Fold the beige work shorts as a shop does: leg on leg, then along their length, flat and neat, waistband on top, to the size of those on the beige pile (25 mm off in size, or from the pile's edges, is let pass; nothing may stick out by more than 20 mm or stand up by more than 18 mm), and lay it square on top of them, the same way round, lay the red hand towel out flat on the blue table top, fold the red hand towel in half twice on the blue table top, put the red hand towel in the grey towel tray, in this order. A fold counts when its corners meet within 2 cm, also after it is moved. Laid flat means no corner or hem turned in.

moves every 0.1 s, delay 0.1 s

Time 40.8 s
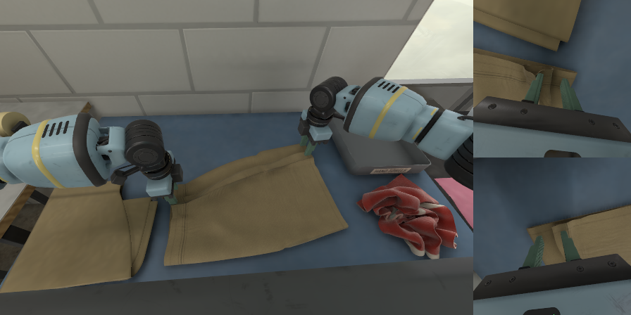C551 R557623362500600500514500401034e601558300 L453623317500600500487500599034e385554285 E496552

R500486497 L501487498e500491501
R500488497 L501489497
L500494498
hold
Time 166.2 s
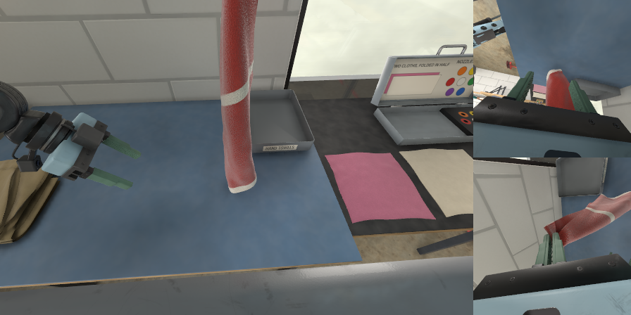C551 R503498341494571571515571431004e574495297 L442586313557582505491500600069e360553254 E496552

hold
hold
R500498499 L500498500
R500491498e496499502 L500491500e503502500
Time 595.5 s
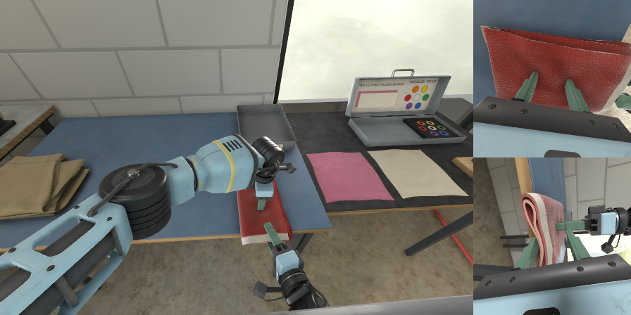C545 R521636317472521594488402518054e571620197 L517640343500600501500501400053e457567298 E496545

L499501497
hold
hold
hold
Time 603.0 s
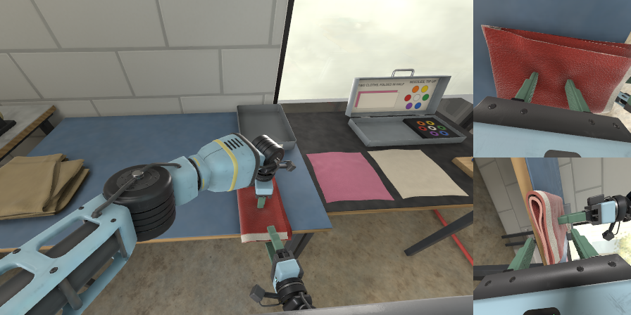C545 R522638315480517597499402518070e576619197 L517640345500600500499500400053e460566298 E496545

hold
R500500500500500500497
R499499503500499499500e500501502
R499499505500498498500e501501504
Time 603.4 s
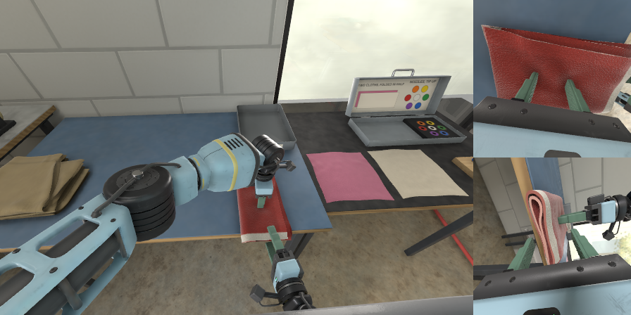C545 R522638315480517597499402517067e576619197 L517640345500600500499500400053e460566298 E496545

R499499505500497498500e502501505
R499499504500497498500e503501504
R499500504e499502502
R499500504e496501501
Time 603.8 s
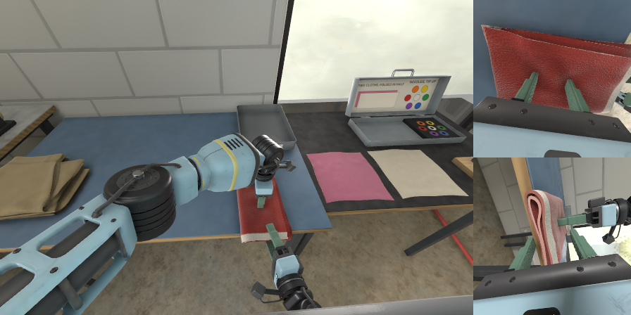C545 R522638317477518596495402517067e576620199 L517640345500600500499500400053e460567298 E496545

R500500504e497501501
R500499504e499501503
R500501503e501501503
R500500503
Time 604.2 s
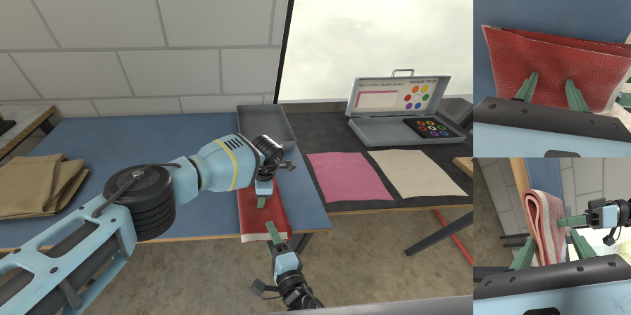C545 R522638318477518596495402517067e575620200 L517640345500600500499500400053e460566298 E496545

R500500503
R500500503
R499500502
R499500502
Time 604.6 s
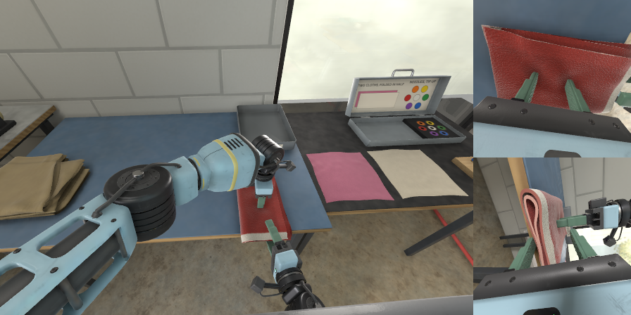C545 R522638319477518596495402517067e576621201 L517640346500600500499500400053e460567298 E496545

R500500502
hold
R500500502
R500500500
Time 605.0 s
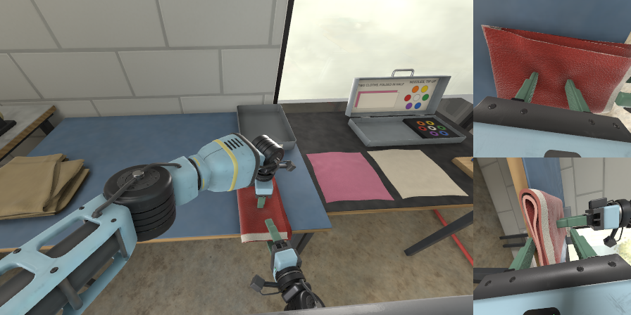C545 R522638320477518596495402517067e576621202 L517640346500600500499500400053e460567298 E496545

hold
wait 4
R500500500500499500494
R500500499500499500486
R500499499
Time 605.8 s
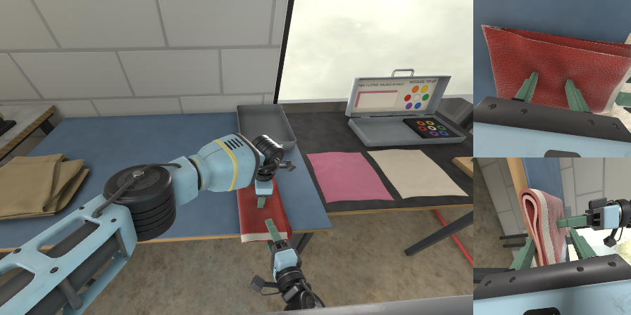C545 R522638320477518596495402517061e576621202 L517640346500600500499500400053e460567298 E496545

R500499499500499499492
R500500499499499497500
R500501500498499496491
R500502500497499496500
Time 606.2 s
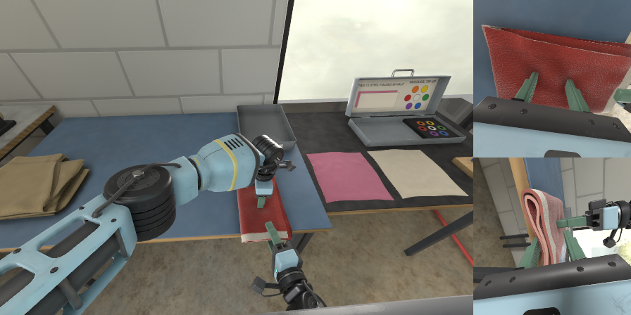C545 R522637319476520595492402518038e579621204 L517640346500600500499500400053e460567298 E496545

R500502500497499497500
R500501499498499498500
hold
R500500500
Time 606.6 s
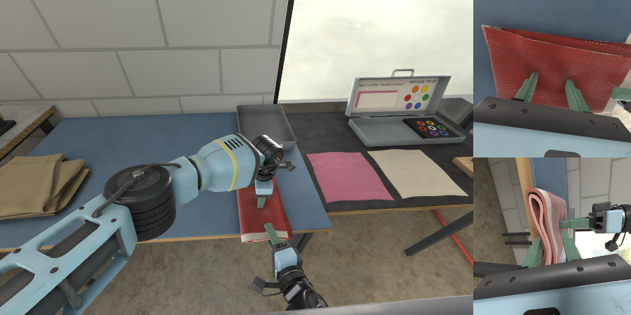C545 R522638319475524594488403521036e582621206 L517640346500600500499500400053e460567298 E496545

hold
hold
R499499501499500497500
R499498502497499493500
R499497502496498491500
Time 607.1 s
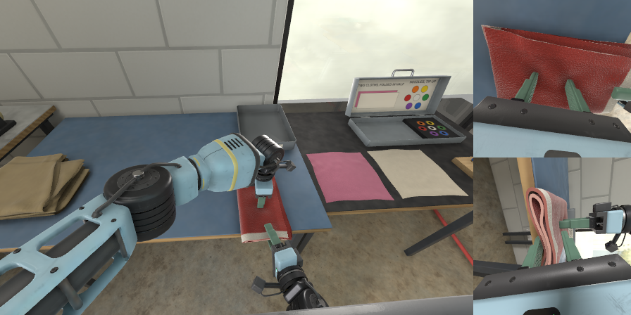C545 R521638319476525594486403522036e583621207 L517640346500600500499500400053e460567298 E496545

R499499501496498491500
R498498500496498490500e510501518
R498499500495498490497
R499499501495498490500
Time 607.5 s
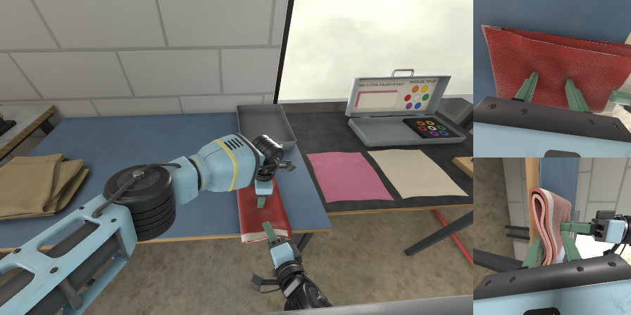C545 R521637319477533591472408527036e588621214 L517640346500600500499500400053e460567298 E496545

R499500501495499490497
R499500501497499492500
R500500500498499495495
R501501500
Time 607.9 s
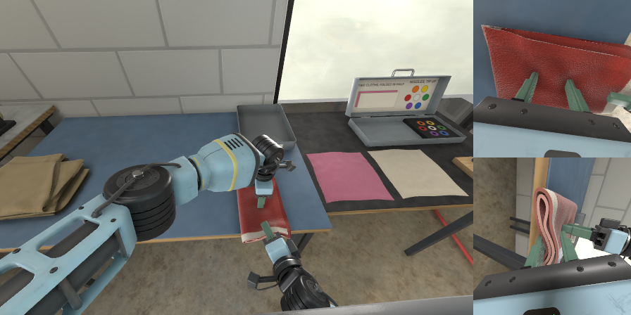C545 R520637319481543588458415532025e589622220 L517640345500600500499500400053e460567298 E496545

R501503499499500500492
R502503499500500500500
R502503499500500500493
R502504499
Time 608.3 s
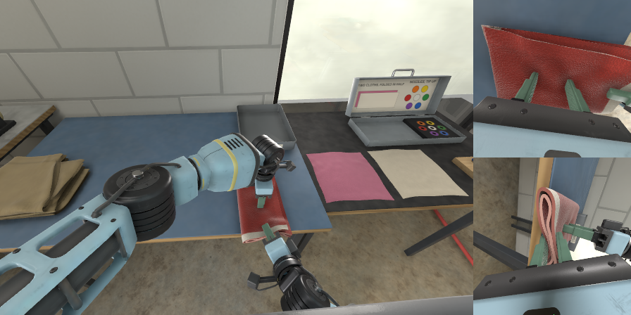C545 R521638319481544588457416533017e589622220 L517640345500600500499500400053e460567298 E496545

R501504499
R501502499
hold
hold
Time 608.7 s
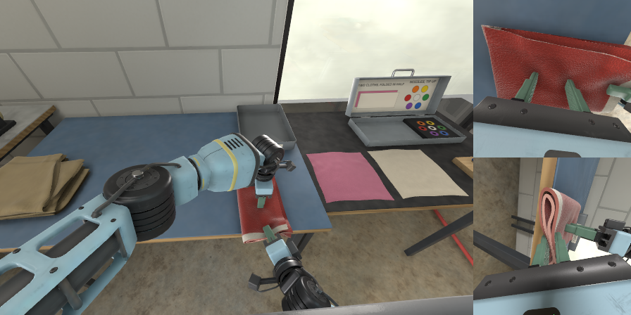C545 R521639319481544588458416533013e589621219 L517640345500600500499500400053e460567298 E496545

R500500500500500500494
R500500500500500500494
R500501500500500500494
R500501500500500500495
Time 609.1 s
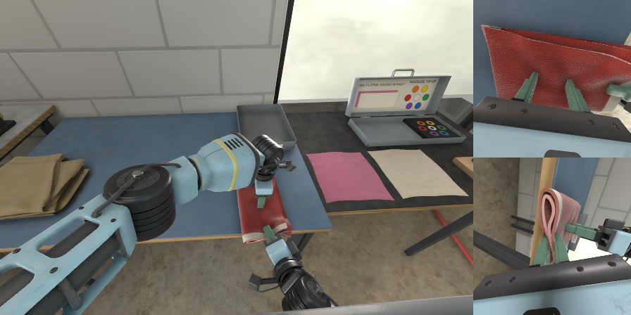C545 R521639319481543588458415532010e589621219 L517640345500600500500500400053e460567298 E496545

R500501500500500500495
hold
hold
R501500499
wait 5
L498492501
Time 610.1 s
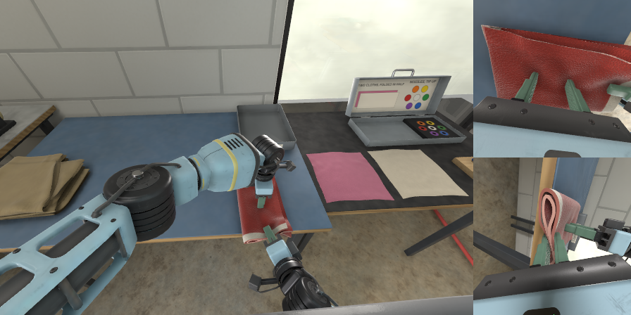C545 R521639318481543588458415532010e589621219 L517640345500600500500500400053e460567298 E496545

L497483501
R500500500 L496476502
L496474500
L493475499
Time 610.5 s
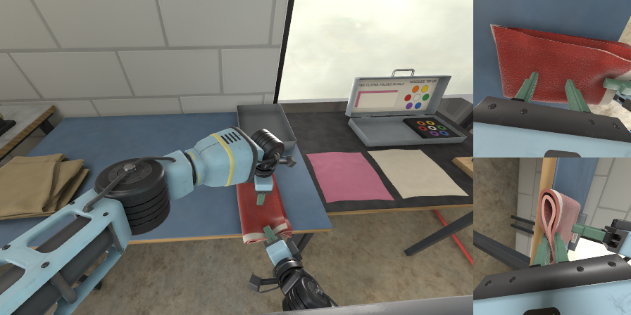C545 R521639318481543588458415532010e590621218 L516632346500600500500500400053e455562300 E496545

R500500500499500500500 L488479498
R500499501498501502500e502499504 L479481497
R500497501497502505500 L472482495
R500494502496502507500 L463482492
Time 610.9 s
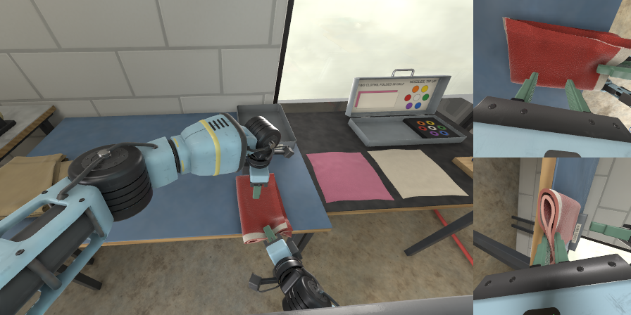C545 R521638319480544588460415534010e590621220 L509623345500600501500501400053e443557303 E496545

R500492504495503508500 L458484490
R500487507495503508500 L455484490
R501482509495503509500 L454486489
R502478511495503509500e499502517 L455486488
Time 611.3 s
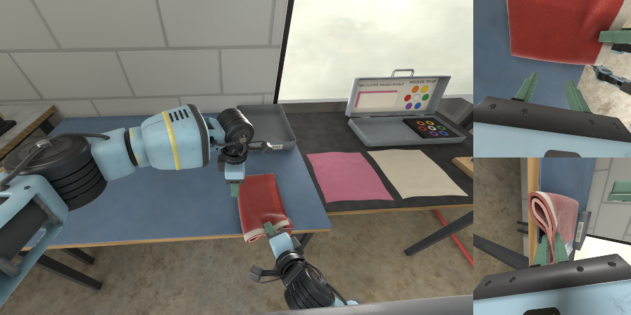C545 R521635320479547585469414540010e589622222 L494617341500600501500501400053e427555303 E496545

R502475514494504509500e498502522 L458487488
R502473516494504510500e495502525 L461488488
R502473517494503510500 L463488488
R503476516494503508500 L464490486
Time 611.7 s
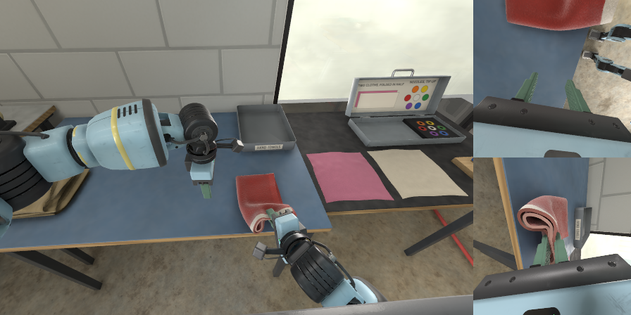C545 R522623327475552582484414549010e588623233 L474610335500600501500501400053e404551298 E496545

R503476515495503506500 L465489486
R503479514495502504500 L467491486
R503481513496501503500 L469493487
R504483513496501502500 L472494488
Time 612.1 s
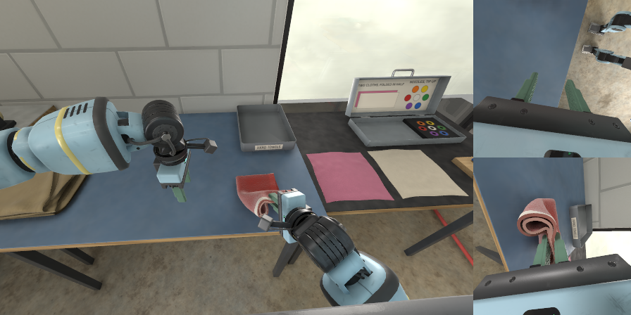C545 R523614332474555579491417555010e585623241 L461606330500600501500501400053e393549293 E496545

R503485512496501502500e498496524 L475494489
R503487511497501502500e499495521 L478495490
R503489509497501501500e497496516 L482497491
R502493505e497498509 L489498494
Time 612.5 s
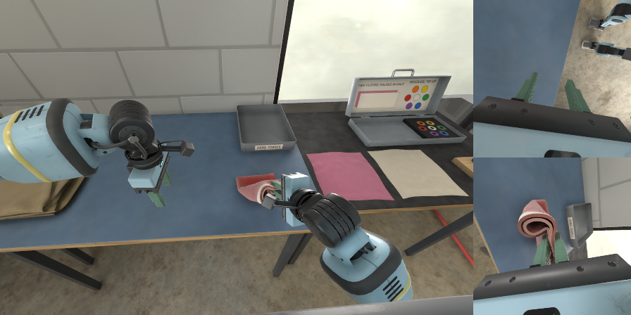C545 R525608337473558576494420559010e584621250 L450604325500600501500501400053e383548286 E496545

Re499500503 L496500498
hold
hold
hold
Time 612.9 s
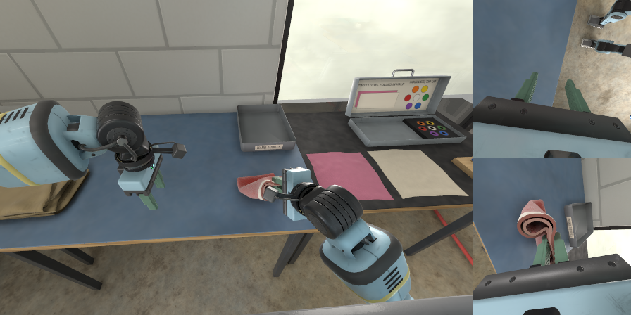C545 R525606338473560576494421561010e583620253 L447604324500600500500500400053e381548284 E496545

hold
hold
hold
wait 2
R501497503498500501500
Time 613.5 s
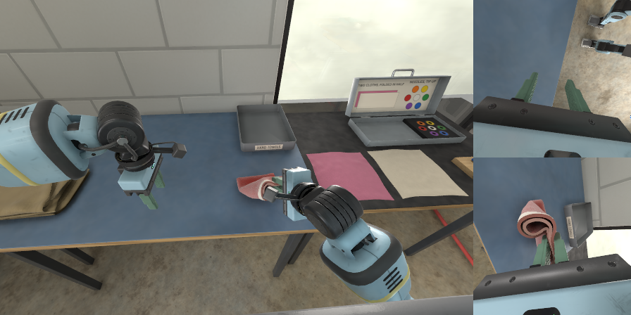C545 R525606338473559576494420560010e583620253 L447604324500600500500500400053e381548284 E496545

R501493506496500501500
R502490509494500500500
R502489510493501500500
R503488512493501500500
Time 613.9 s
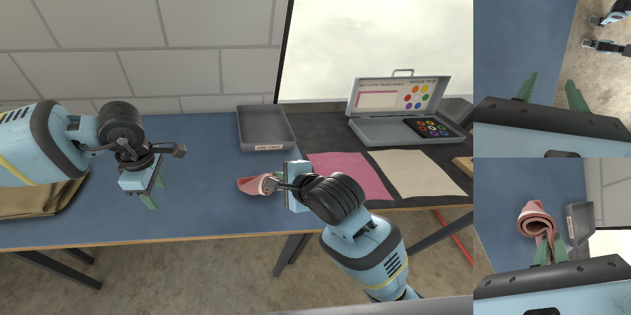C545 R526603341473564572494424565010e582619258 L447604324500600500500500400053e381548284 E496545

R503487513492500500500
R504485515491500500500
R504484516491500500500
R504483518491500499500
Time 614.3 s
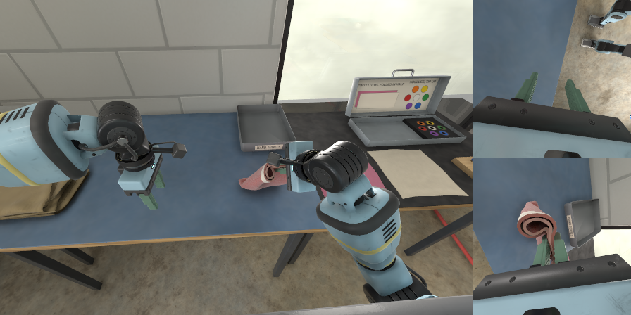C545 R527597347473572564494432573010e578615270 L447604324500600500500500400053e381548284 E496545

R504482519490500499500
R505480521491500499500
R506480522492500500500e497474531
R506480524493500500500e506469530
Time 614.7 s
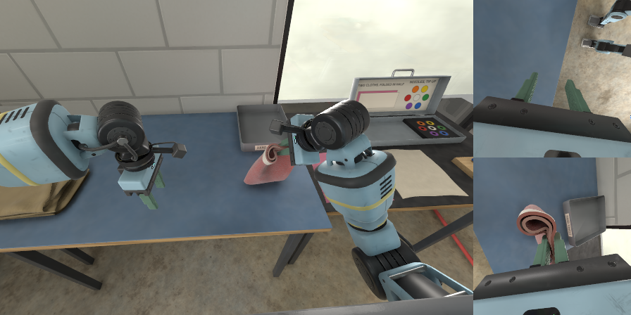C545 R529589356474580555493442581010e574606284 L447604324500600500500500400053e381548284 E496545

R507479525493500499500e513463530
R507478526493500499500e515459528
R506480525493500500500e515460525
R506480525495500500500e514461521
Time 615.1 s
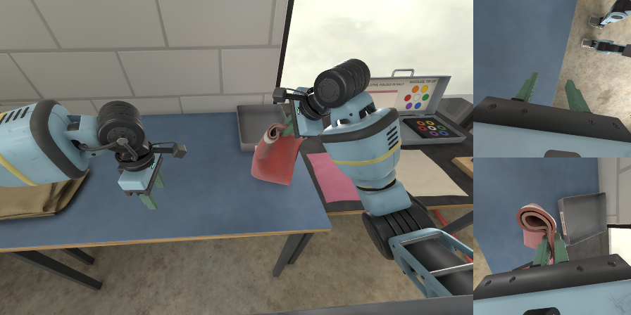C545 R532580366475585546492451587010e578591296 L447604324500600500500500400053e381548284 E496545

R507482523496500500500e508467516
R506482522e500473512
R505485519499500500500
R504486518
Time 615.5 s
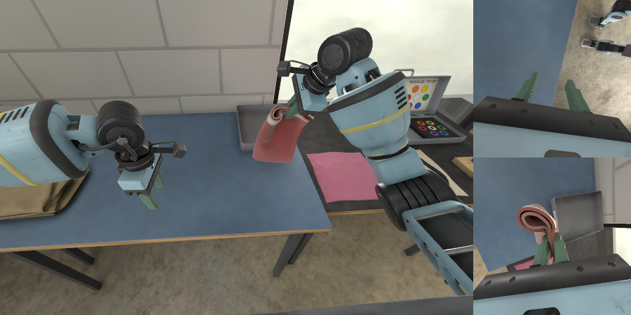C545 R535572377475587542493455589010e581574305 L447604324500600500500500400053e381548284 E496545

R503488516
R503489514
R503491511
R502495507
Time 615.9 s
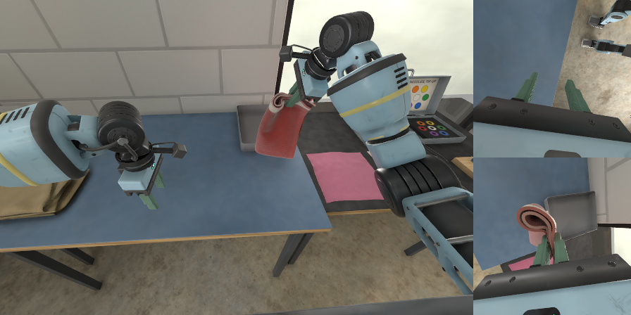C545 R537567383475587542493455589010e579568307 L447604324500600500500500400053e381548284 E496545

hold
hold
hold
hold
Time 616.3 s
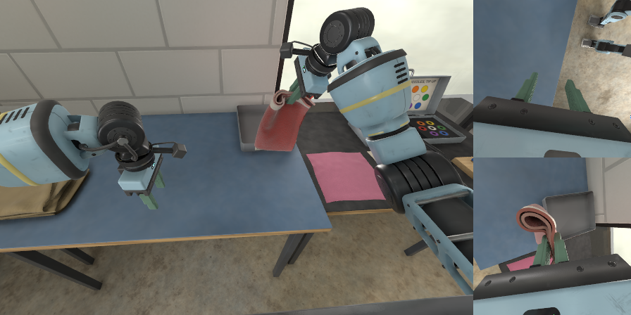C545 R537566384475587543493454589010e578568307 L447604324500600500500500400053e381548284 E496545

hold
hold
hold
hold
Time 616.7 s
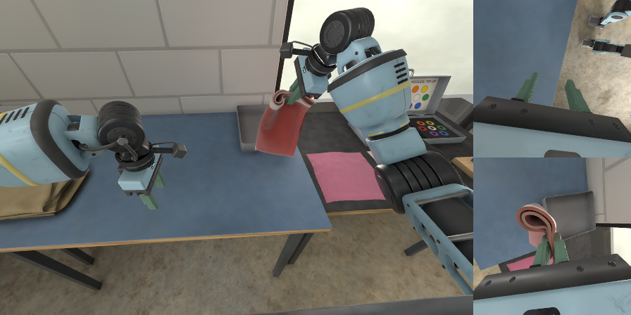C545 R537566384475587543493454589010e578568307 L447604324500600500500500400053e381548284 E496545

B504500500
B515500500
B529500500
B542500500
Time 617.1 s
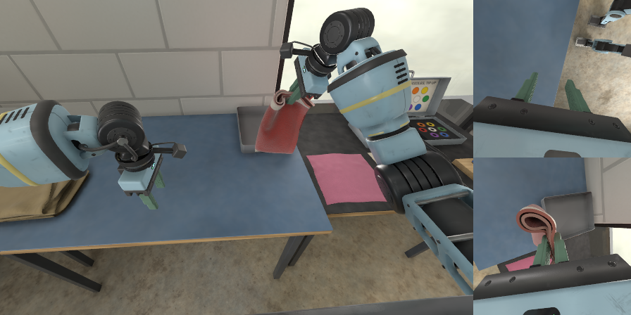C544 R537566384475587543493454588010e578568308 L447603324500600501500501400053e381548284 E496545

B552500500
B558500500
B562500500
B563500500
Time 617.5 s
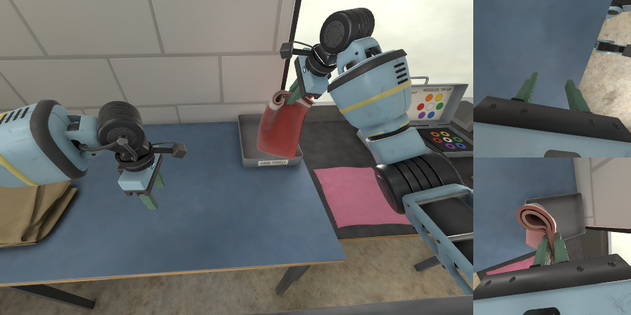C545 R537566384475587543493454589010e579568304 L447604324500600500500500400053e381548281 E496545

B561500500
B556500500
B548500500
B537500500
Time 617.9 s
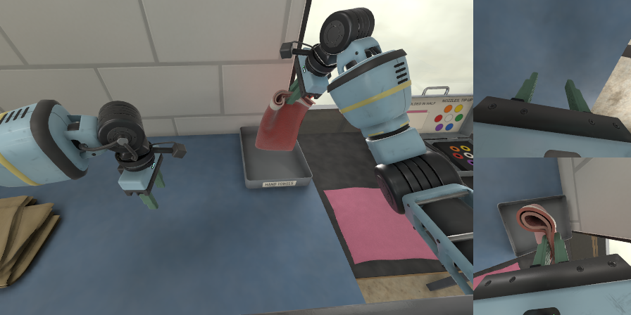C545 R537567384475587542493455589010e578568307 L447604324500600500500500400053e381548283 E496545

B525500500
B511500500
hold
R500497496
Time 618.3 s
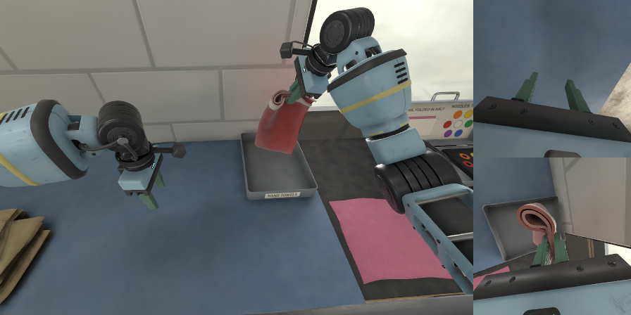C545 R537567384475587542493455589010e578568307 L447604324500600500500500400053e381548283 E496545

hold
hold
hold
hold
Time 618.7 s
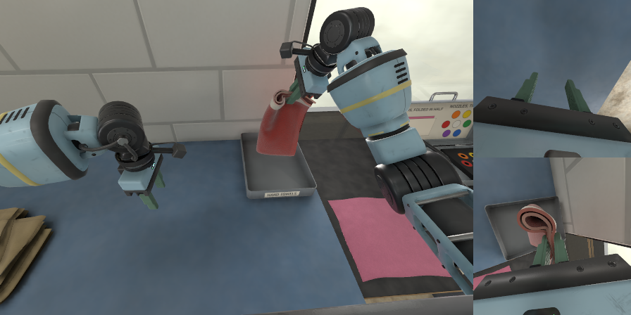C545 R537566384475587543493454589010e578568307 L447604324500600500500500400053e381548284 E496545

hold
hold
hold
hold
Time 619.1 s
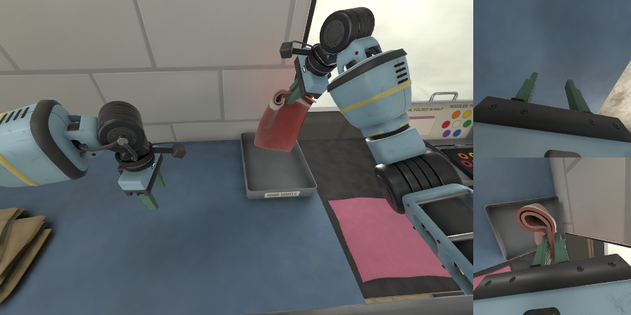C545 R537566384475587543493454589010e578568308 L447604324500600500500500400053e381548284 E496545

hold
hold
hold
hold
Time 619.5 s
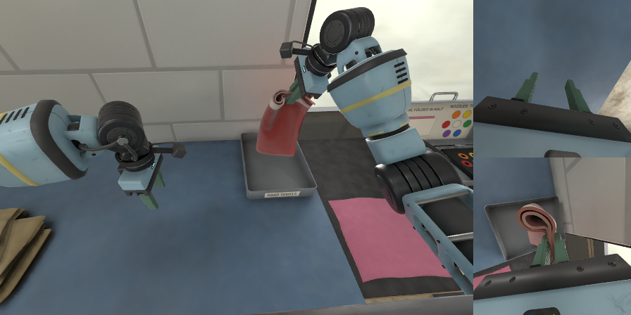C545 R537566384475587543493454589010e578568308 L447604324500600500500500400053e381548284 E496545

hold
hold
hold
hold
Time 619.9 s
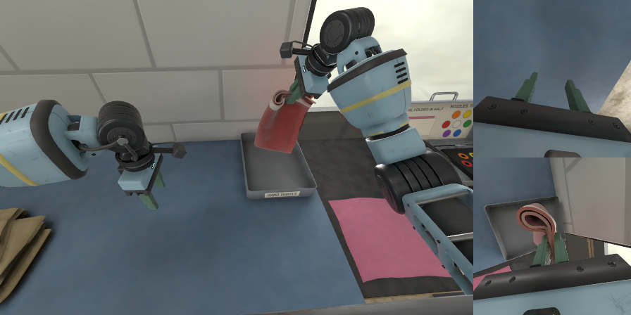C545 R537566384475587543493454589010e578568307 L447604324500600500500500400053e381548284 E496545

hold
hold
hold
hold
